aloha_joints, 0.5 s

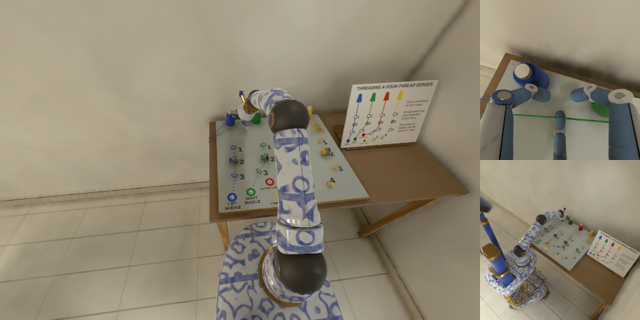R joints 4 50 7 70 12 26 93, 782 48 830, 57 18 -80, -13 -95 -30, 35, tips 0 -24 133, 22 13 132, -23 13 133. Torso joints 413. Base. Head -6 51. Camera 15 142 1431, 62 -7 -78, -11 -99 0
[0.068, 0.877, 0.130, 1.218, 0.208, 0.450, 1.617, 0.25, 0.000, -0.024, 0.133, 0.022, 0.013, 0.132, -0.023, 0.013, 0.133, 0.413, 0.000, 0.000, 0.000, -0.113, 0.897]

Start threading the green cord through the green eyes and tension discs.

[0.070, 0.840, 0.127, 1.235, 0.211, 0.469, 1.619, 0.11, 0.000, -0.017, 0.133, 0.013, 0.007, 0.133, -0.012, 0.007, 0.133, 0.413, 0.000, 0.000, 0.000, -0.111, 0.897]
